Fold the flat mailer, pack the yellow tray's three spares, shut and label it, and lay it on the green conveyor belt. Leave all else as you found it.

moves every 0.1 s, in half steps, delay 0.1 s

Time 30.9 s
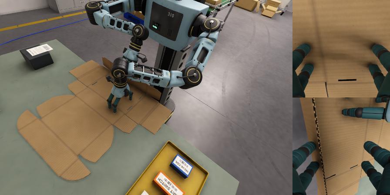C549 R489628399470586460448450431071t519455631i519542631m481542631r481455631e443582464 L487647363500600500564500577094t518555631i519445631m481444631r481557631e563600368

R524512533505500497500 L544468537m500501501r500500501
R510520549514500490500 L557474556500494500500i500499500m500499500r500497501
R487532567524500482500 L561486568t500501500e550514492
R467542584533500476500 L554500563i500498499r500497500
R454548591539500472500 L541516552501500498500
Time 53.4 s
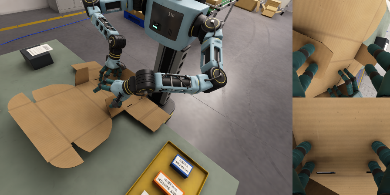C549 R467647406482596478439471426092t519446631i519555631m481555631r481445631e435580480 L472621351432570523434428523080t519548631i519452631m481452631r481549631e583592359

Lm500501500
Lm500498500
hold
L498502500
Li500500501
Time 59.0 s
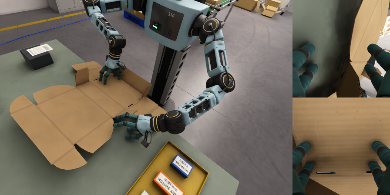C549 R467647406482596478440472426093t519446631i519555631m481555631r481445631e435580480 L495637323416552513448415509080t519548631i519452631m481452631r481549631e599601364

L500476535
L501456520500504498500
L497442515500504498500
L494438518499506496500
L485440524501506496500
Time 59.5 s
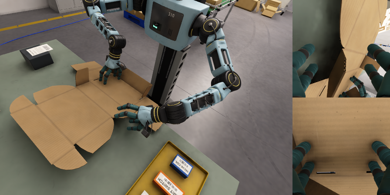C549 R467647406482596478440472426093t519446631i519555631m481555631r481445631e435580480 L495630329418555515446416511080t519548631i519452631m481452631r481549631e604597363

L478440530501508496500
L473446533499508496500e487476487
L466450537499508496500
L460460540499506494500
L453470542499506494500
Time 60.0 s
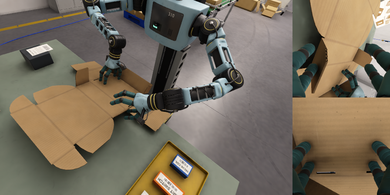C549 R467647406482596478440472426093t519446631i519555631m481555631r481445631e435580480 L491618336420557519444418514080t519548631i519452631m481452631r481549631e602593360

L449484543498506492500
L444492542498506490500
L444504542497506486500
L444514540496506484500
L445526536494506485500
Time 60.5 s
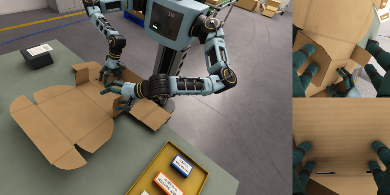C549 R467647406482596478440471426093t519446631i519555631m481555631r481445631e435580480 L480616345426563521439423518080t519548631i519452631m481451631r481549631e593591359

L448534531494504485500
L451542526495504487500
L456544523497504488500
L469534516498502492500
hold
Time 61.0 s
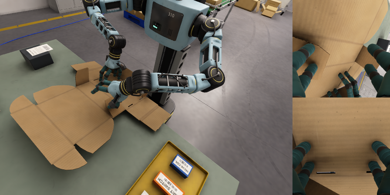C549 R467647406482596478440472426093t519446631i519555631m481555631r481445631e435580480 L470624351433571522433430522080t519548631i519452631m481451631r481549631e580592359

L493506504
hold
hold
hold
L511492495500500502500t500489500i500512500m500512500r500489500
L524482488501498504500
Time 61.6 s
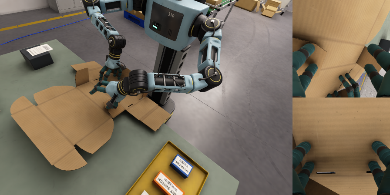C549 R467647406482596478439472426093t519446631i519555631m481555631r481445631e435580480 L469625351434572522432430523080t519548631i519452631m481451631r481549631e578592360

L535472483502498508500t500489500i500512500m500512500r500489500
L537470483502498508500t500489500i500512500m500512500r500489500
L539474480504498509500t500490500i500511500m500511500r500489500e548492495
L540478478505496511500t500493499i500510499m500510499r500489499
L543484473505496511500t500484495i500524493m500525493r500475493
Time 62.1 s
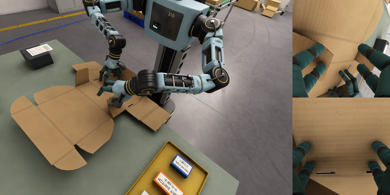C549 R467647406482596478440472426093t519446631i519555631m481555631r481445631e435580480 L475620348430568521435427521047t519531632i519468631m481468631r481533631e586591359

L544490471505496511500t500475491i500536485m500536485r500464485
L544498471505496511500t500502501i500497501m500497501r500503501
L544504469503496512500
L544508467502496510500m500478507
L546516462502496510500m500477506
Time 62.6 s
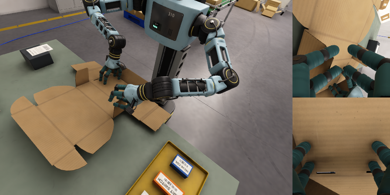C549 R467647406482596479439472425093t519445631i519555631m481555631r481445631e435579480 L485617342424561521441421517022t519522630i519484628m481490626r481517629e597591359

L553524438503490514500i500493501m500476505
L559532412504482518500m500474505
L560542397505476521500m500476503
L552550393504472526500m500484501
L534568410503472528500i500501500m500492500
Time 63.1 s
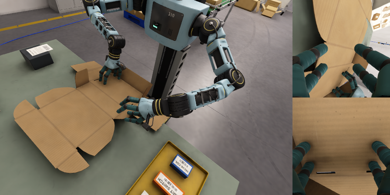C549 R467647406483596479439473425094t519445631i519555631m481555631r481445631e435579480 L495620330417554516447416511040t519528631i519472631m481469632r481528631e606594362

L509584428501470529500m500498500
L477582454502474524500m500503500
L449568475500480516500m500511499
L426542493500488510500m500512499
L410522503m500510499e428512499
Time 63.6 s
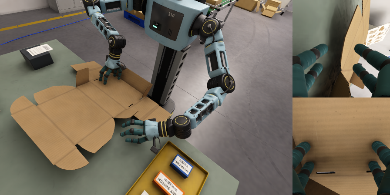C549 R467647406482596478440472426094t519445631i519555631m481555631r481445631e435579480 L497635313407536500464407500040t519528631i519472631m481462632r481528631e602605367

L401510509
L404504511m500503500
L430502509
L460500505
hold
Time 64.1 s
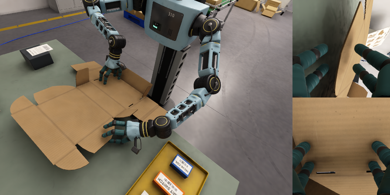C549 R467647406482596478440472426094t519445631i519555631m481555631r481445631e435579480 L479638314406533498467406499039t519528631i519472631m481472631r481528631e586607366

hold
hold
hold
L521496501499504494500t500512500i500488500m500489500r500512500
L544492502500506490500t500521500i500479500m500479500r500521500
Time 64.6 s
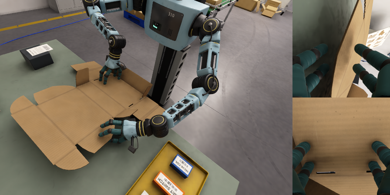C549 R467647406482596478440472426094t519445631i519555631m481555631r481445631e435579480 L477638314406534497466406499040t519528631i519472631m481472631r481528631e585606366

L560488502501510485500
L564488503501512485500
L563488507500514484500
L559486515500516482500
L546480530499518480500
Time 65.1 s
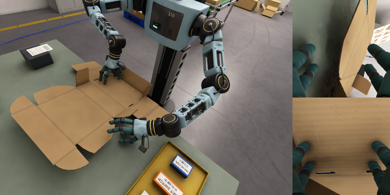C549 R467647406482596478440472426094t519445631i519555631m481555631r481445631e435579480 L490636315410543504457410502080t519548631i519452631m481452631r481548631e595603364

L533474542499520480500
L520470551498518482500
L513468553499516486500
L509466553
L502462551501508494500
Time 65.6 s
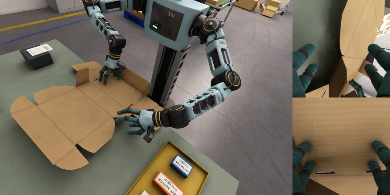C549 R467647406482596478440472426094t519445631i519555631m481555631r481445631e435579480 L496630325417554513447416509081t519549631i519452631m481451631r481548631e603597362

L491456547501508496500
L477450542499508496500
L466448539499508496500
L460450540499508496500
L456458541501508496500e468484487
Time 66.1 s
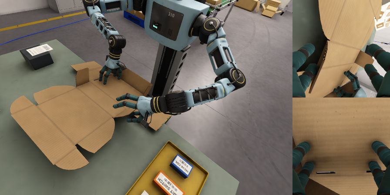C549 R467647406482596478440472426094t519445631i519555631m481555631r481445631e435579480 L493620334419557517444418512081t519549631i519452631m481451631r481548631e605593361

L451468545499508494500e464486488
L447480544498506492500e456488488
L443492545497506488500
L442504541497506486500m500501500
L441514539496506484500
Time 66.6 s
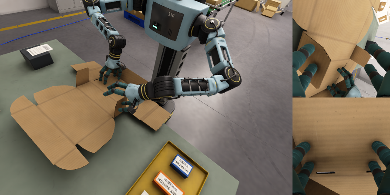C549 R467647406482596478440471426094t519445631i519555631m481555631r481445631e435580480 L484615342423561520441421516081t519549631i519451631m481451631r481548631e597590359

L444526534496506484500
L446536531494504485500
L449544529495504487500
L455546525495504489500m500501500
L469534516
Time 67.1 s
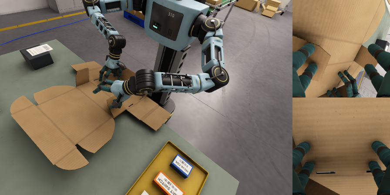C549 R467647406482596478440472426094t519445631i519555631m481555631r481445631e435580480 L472622350432570521433429521081t519549631i519451631m481451631r481549631e584590359

L485518508
L503496497500498500500
L517482492500498502500
L523472486501498504500
L525470486501498506500
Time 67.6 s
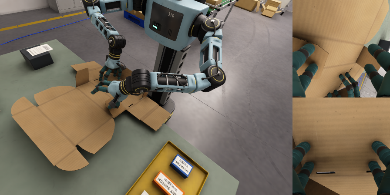C549 R467647406482596478440472425094t519445631i519555631m481555631r481445631e435580480 L470624351433572521432430522081t519549631i519452631m481452631r481549631e580591359

L529472483504498507500m500499500
L531476482504498509500
L532478480505496511500
L534482478503496512500
L534486478503496512500
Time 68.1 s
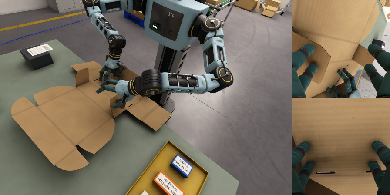C549 R467647406482596478440472426094t519445631i519555631m481555631r481445631e435580480 L477617347428566520436425518081t519549631i519451631m481451631r481549631e588590358

L535490475502498510500e544496502
L535496475504498509500
L535498473504496509500
L536498469502496510500
L539496466502496508500
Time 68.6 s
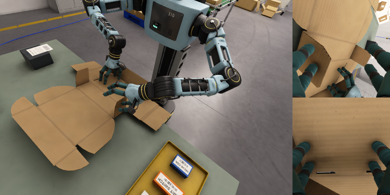C549 R467647406482596478440472426094t519445631i519555631m481555631r481445631e435579480 L485615342423560520442420515081t519549631i519451631m481451631r481549631e597590359

L542490461501496506500
L543486457501494506500
L543482455501494504500
L541484455501494504500
L527488469
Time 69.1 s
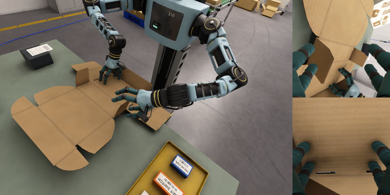C549 R467647406482596478440472426094t519445631i519555631m481555631r481445631e435579480 L494613333419556517445417512081t519549631i519451631m481451631r481549631e604590360

hold
L503498495
hold
hold
hold
L510504473501494506500t500489500i500512500m500512500r500489500
